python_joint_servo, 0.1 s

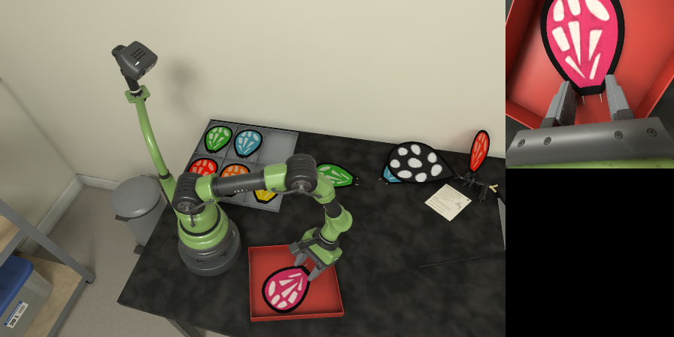R joints 33 68 90 -43 59 -35, 197 -205 23, -52 -8 -85, -15 99 0, 42. Camera -48 -457 868, 27 58 -77, 87 -50 -7
arm.servo_j([0.582, 1.184, 1.565, -0.754, 1.034, -0.611])
arm.gripper.move(0.042)

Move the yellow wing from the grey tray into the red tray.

arm.servo_j([0.582, 1.164, 1.577, -0.753, 1.043, -0.619])
